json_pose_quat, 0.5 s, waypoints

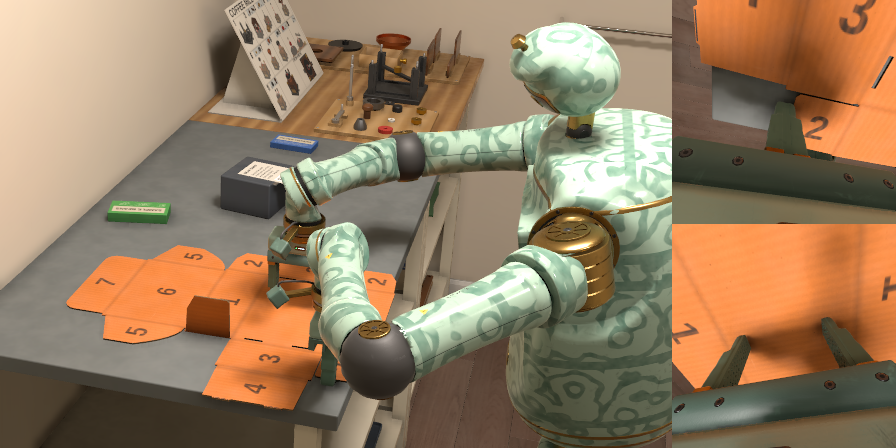R 512 -21 875, 0 -2 -100, 100 1 0, 84. L 415 198 872, 1 1 -100, 0 -100 -1, 0. Base. Camera 148 1577 1781, 17 -89 -42, -98 -22 5
{"right": {"position": [0.512, -0.021, 0.875], "rotation": [0.006, 0.705, 0.710, -0.005], "gripper": 0.084}, "left": {"position": [0.415, 0.198, 0.872], "rotation": [0.005, -1.000, -0.001, -0.007], "gripper": 0.000}, "base": [0.000, 0.000, 0.000]}

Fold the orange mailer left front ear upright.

{"right": {"position": [0.512, -0.020, 0.862], "rotation": [0.006, 0.704, 0.711, -0.008]}, "left": {"position": [0.417, 0.193, 0.889], "rotation": [-0.050, -0.999, 0.002, -0.005]}}
